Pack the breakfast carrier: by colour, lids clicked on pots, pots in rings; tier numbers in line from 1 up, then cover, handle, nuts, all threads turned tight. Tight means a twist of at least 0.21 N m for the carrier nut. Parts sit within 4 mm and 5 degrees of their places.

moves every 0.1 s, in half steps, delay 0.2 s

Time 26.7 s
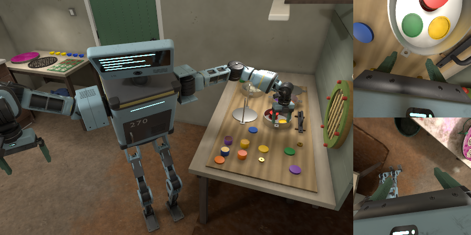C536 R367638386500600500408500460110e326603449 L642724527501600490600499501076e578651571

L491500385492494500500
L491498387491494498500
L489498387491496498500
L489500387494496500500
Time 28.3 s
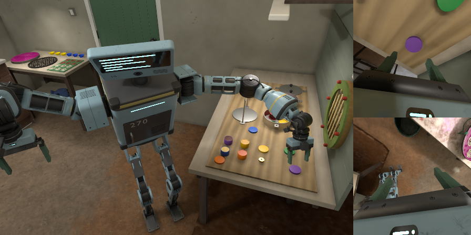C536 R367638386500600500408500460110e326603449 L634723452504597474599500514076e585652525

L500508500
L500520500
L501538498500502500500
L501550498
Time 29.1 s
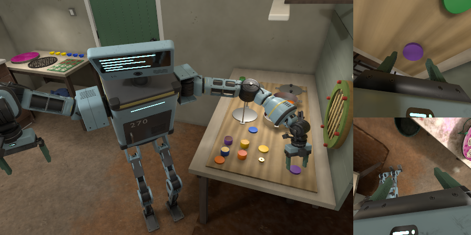C536 R367638386500600500408500460110e326603449 L635736452504597474599500514076e584658521

L500510500
hold
hold
L500500500500500500460
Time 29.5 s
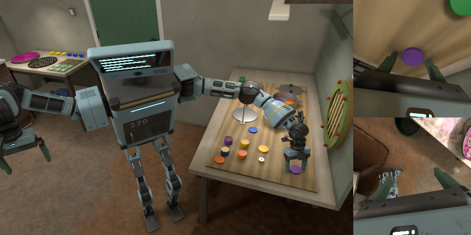C536 R367638386500600500408500460110e326603449 L635739452504596474599500514076e584659520

L500500500500500500460
L500500500500500500460
L500500500500500500460
L500500500500500500490
L500500500500500500490
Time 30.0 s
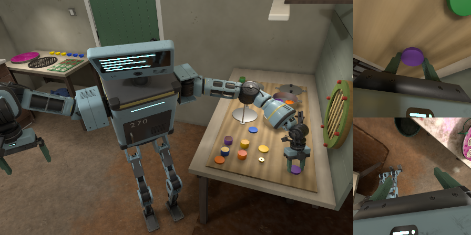C536 R367638386500600500408500460110e326603449 L635739452504596474599500514055e584659520

L500494500500500500490
L500482500
L496470501500502500500
L488466501500504500500
L474470503500510500500
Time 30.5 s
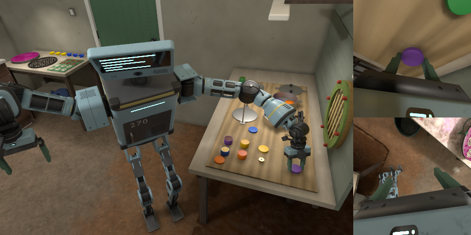C536 R367638386500600500408500460110e326603449 L634736452504596474599500513055e585657522

L457478503501518502500
L439482504501526502500
L425484505500534500500
L415484508500536500500
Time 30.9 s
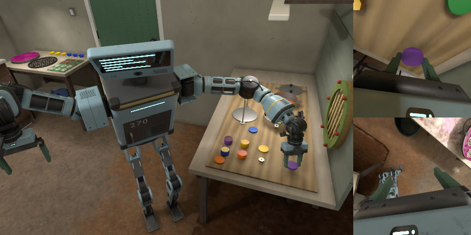C536 R367638386500600500408500460110e326603449 L625730453500597474600500500055e586654529

L413484506500536500500
L412486504500538500500
L414486504501538502500e499486521
L415486506501536502500e499490519
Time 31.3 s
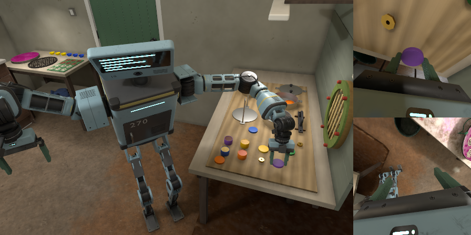C536 R367638386500600500408500460110e326603449 L606727454494597475596499473055e586652538

L413486506502536501500e499494519
L413488508502536501500
L415484506500536500500
L415484506500536500500
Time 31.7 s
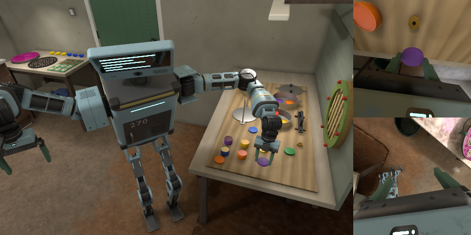C536 R367639386500600500408500460110e327603449 L587724455487597478585500447055e586650542

L413486506500536500500
L413486506501536502500
L415486508501536502500
L419488507500536500500
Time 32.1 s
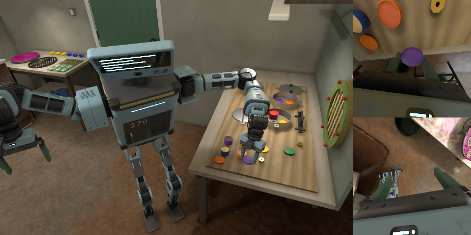C536 R367638386500600500408500460110e327603449 L568720457481597482567500426055e586650542

L425488505500532500500e501492481
L441490505501524502500e500488477
L462494504501516502500e500492484
L480498501500510500500e500500492
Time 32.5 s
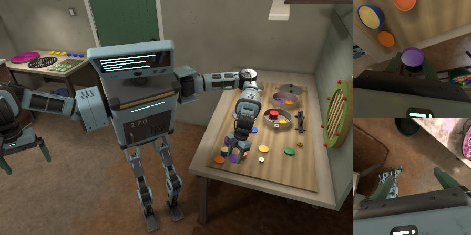C536 R367638386500600500408500460110e327603449 L552718458477597487548500412055e586648538

L492496500
hold
hold
hold
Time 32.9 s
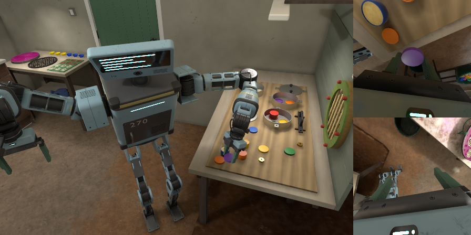C536 R367639386500600500408500460110e326603449 L549717459477597488544500410055e586648537

B498502500
B494506500
B488511500
B482517499
B477523499
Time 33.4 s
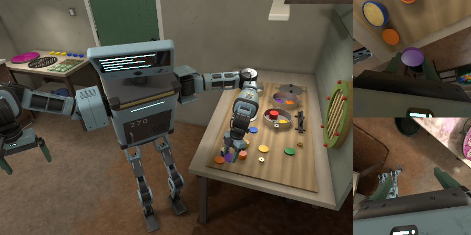C536 R367639387500600501408500460110e328603453 L550717460477597488544500410055e587648541

B473527499
B469530498
B466533498
B464535498
